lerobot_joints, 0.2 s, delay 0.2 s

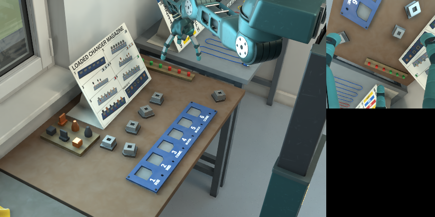R joints 37 77 4 -25 -112 -41, 479 -361 270, 0 0 -100, 100 1 0, 148, tips 0 -83 153, 72 42 153, -72 42 153. Torso joints 737. Base. Camera -182 1100 1264, 34 -69 -63, -88 -48 5
{"j1.pos": 37.5, "j2.pos": 76.7, "j3.pos": 4.1, "j4.pos": -25.3, "j5.pos": -112.4, "j6.pos": -41.1, "grip.pos": 100, "thumb_x.pos": 0.0, "thumb_y.pos": -83.4, "thumb_z.pos": 152.6, "index_x.pos": 72.3, "index_y.pos": 41.7, "index_z.pos": 152.6, "middle_x.pos": -72.3, "middle_y.pos": 41.7, "middle_z.pos": 152.6, "t1.pos": 737.4, "forward.pos": 0.0, "left.pos": 0.0, "turn_left.pos": 0.0}

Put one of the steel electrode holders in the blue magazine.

{"j1.pos": 33.1, "j2.pos": 72.5, "j3.pos": 8.3, "j4.pos": -28.7, "j5.pos": -111.9, "j6.pos": -48.7, "grip.pos": 80, "thumb_x.pos": 0.0, "thumb_y.pos": -68.0, "thumb_z.pos": 152.8, "index_x.pos": 56.8, "index_y.pos": 33.0, "index_z.pos": 153.0, "middle_x.pos": -56.8, "middle_y.pos": 33.0, "middle_z.pos": 153.0, "t1.pos": 737.4, "forward.pos": 0.0, "left.pos": 0.0, "turn_left.pos": 0.0}
